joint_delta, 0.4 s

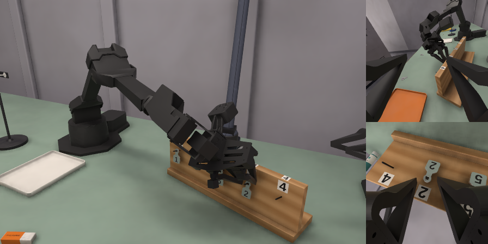R joints 56 47 53 48 74 -121, 264 100 99, -50 53 -68, -35 -85 -39, 34. L joints 3 -19 151 98 74 31, 290 264 212, 24 -97 -9, -94 -21 -29, 66. Camera 810 168 438, -87 -34 -36, -36 93 0

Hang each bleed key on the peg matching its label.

R474484529502514481500
